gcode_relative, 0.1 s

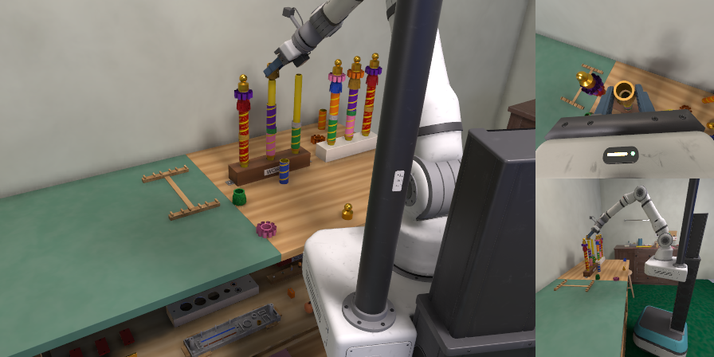R 706 199 1119, 46 54 -71, 76 -65 0, 38. Base. Camera -639 410 1547, 85 -13 -50, -14 -99 1

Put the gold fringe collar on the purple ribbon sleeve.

G91 G1 X-0.3 Y-0.3 Z-3.8 A0.0 B0.0 C0.0 S27.7
